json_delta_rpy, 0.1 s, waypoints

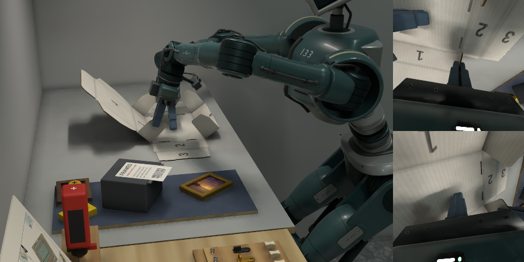R 489 -67 816, -7 51 -86, -13 85 51, 0. L 537 31 869, 32 3 -95, -12 99 -1, 3. Base. Camera 485 1681 1505, -4 -93 -38, -100 4 -1

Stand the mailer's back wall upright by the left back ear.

{"right": {"position": {"x": 1.1, "y": -1.4, "z": -9.1}, "rotation": {"roll": -0.9, "pitch": 0.0, "yaw": -0.4}}, "left": {"position": {"x": -29.4, "y": -3.1, "z": -23.6}, "rotation": {"roll": -0.4, "pitch": 5.1, "yaw": -0.6}}, "base": {"forward": -0.6, "left": -0.1, "turn_left": 0.0}}
